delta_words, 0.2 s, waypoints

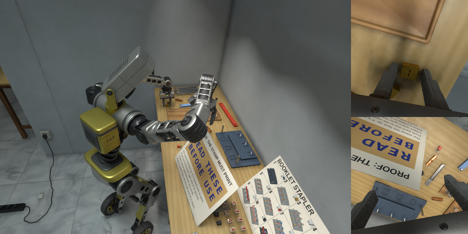R 160 685 859, 0 100 0, -74 0 67, 110. L -33 994 1392, 0 100 0, -98 0 -19, 39. Base. Camera 1009, 2 63 78, 100 -4 0

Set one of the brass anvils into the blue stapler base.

R right 0 L down 3 tipaway 0
